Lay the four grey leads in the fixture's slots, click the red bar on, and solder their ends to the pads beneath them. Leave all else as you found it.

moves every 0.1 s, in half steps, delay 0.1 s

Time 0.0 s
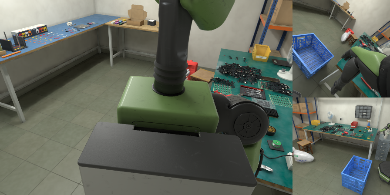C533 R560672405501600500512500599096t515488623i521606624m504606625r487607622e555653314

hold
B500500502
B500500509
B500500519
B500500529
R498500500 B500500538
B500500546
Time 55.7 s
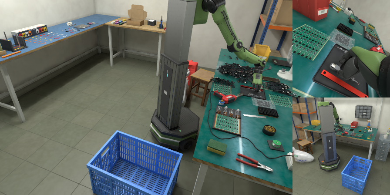C533 R736704609515598508460514409008t515535624i524559626m506557625r490541564e673618626

Rr500500497
Rr500500497
hold
Rr500501497
hold
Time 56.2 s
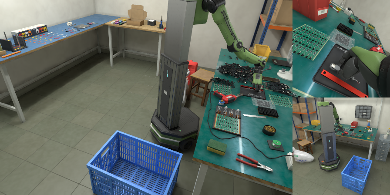C533 R736704609515598508460514409008t514535624i524558625m507557625r490541560e673618626

R500490500498500498500
R500472500495500495500r500501498
R498452500492500493500
R497434503492500492500
R491432486489490486500m499494497r500501499
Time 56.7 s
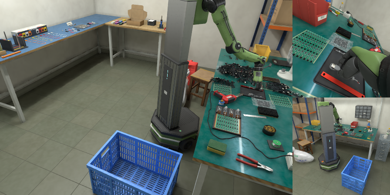C533 R736696609519598505461512409007t514535624i524558625m507557625r490542556e669619622

R484448456487472480500t503517494i498490497m499493497
R470468429485456479500t503519493i497489496m499492496
R457482415486448481500t503520492
R447490415487446487500
R444494422488446490500t503517494i499490496m499493497
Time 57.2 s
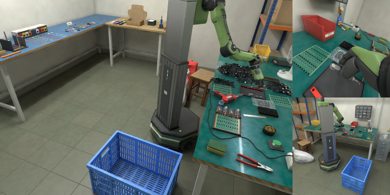C533 R729686593534594502493504400007t514536624i523558626m506557625r490543556e651617599

R442498423491446496500t503519493i499489496m499492497
R439502417494448501500t503517494i498490496m499493497
R437506420498448509500t503519493i497489496m500492496
R440508431501448514500t504520493
R437510438504450518500
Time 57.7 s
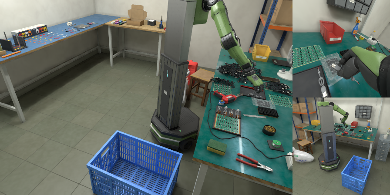C533 R714686573530595513541500409007t514536624i523558626m506557625r490543556e637594573

R430512433507454521500
R425514426507458523500
R420512425507460523500
R418508426507462521500
R418504424504462518500
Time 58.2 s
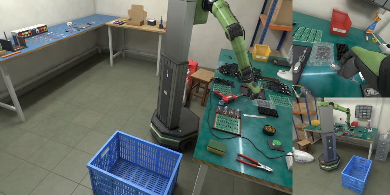C533 R694689555503597525572515432007t515536624i523559626m507557625r490543556e638577565

R417502428501464514500
R412502435500466510500
R408502442500466508500
R401502450499466506500
R407504457497472503500
